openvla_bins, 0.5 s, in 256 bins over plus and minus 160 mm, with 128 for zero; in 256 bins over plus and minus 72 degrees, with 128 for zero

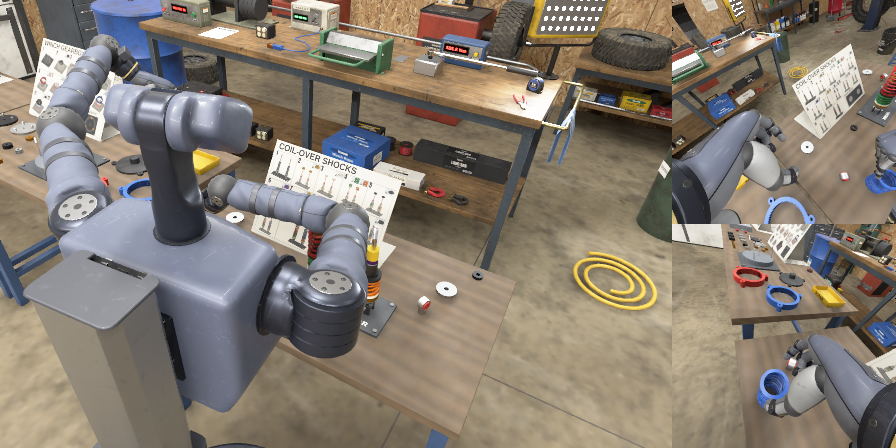R -390 20 1237, -39 82 42, -38 -56 73, 48, tips 15 4 125, 15 89 126, 6 43 74, -10 40 66, -21 39 60. L -465 -297 1304, 18 94 30, -80 32 -51, 28, tips 15 -17 124, 15 -77 125, 6 -43 74, -10 -40 66, -21 -39 59. Base. Camera 1687, 5 -80 -60

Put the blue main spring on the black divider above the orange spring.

125 135 131 128 128 128 127 128 128 128 128 128 128 128 128 128 128 128 128 128 128 128 128 128 128 128 128 128 76 128 128 128 128 128 128 128 128 128 128 128 128 128 128 128 128 128 128
